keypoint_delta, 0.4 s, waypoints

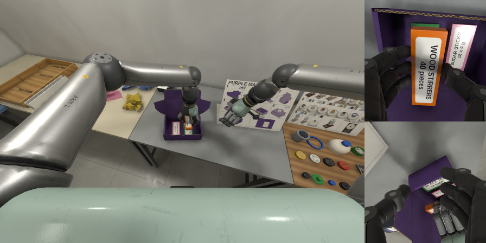R 237 539 385, -37 93 8, -44 -10 -89, 40, tips 0 -29 145, 23 28 147, 0 28 147, -23 28 146. L 37 602 408, 1 100 0, -100 1 -1, 36, tips 0 28 145, 23 -25 146, 0 -25 147, -23 -24 147. Base. Head 0 56. Camera 1551, 0 83 56, 100 0 0

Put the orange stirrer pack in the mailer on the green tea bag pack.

R500500500499500496503501504t500500500i500499500m500499500r500499500 L504535503513499501484500500t500491498i500505499m500504499r500505499 B500500500
